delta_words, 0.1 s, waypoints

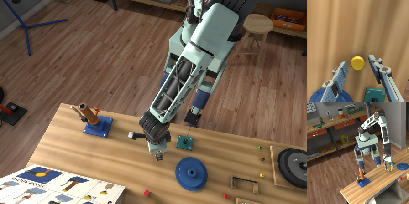R -18 735 197, 0 100 1, -19 -1 98, 53. Base. Camera 1574, -4 86 51, 100 5 0

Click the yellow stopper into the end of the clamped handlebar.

R left 1 down 2 tipaway 0 B500500500
